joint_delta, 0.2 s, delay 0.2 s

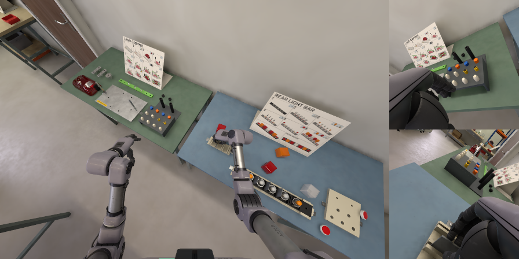R joints 14 -2 79 31 -75 -63, 502 -161 55, 0 0 -100, 50 87 0, 14, tips 15 33 124, 22 63 125, 5 61 125, -11 40 66, -27 38 59. L joints -10 14 132 10 -84 10, 400 309 232, 0 0 -100, -100 0 0, 96, tips 15 12 123, 26 -105 124, 5 -106 125, -16 -106 122, -40 -102 103. Torso joints 652. Base. Head 0 66. Camera 220 0 892, 41 0 -91, 0 -100 0

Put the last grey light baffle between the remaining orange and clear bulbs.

R498501503501499500502t500499501i500500500m500501500r500500501l500500501 Lt500500500i500500500m500500500 B500500500
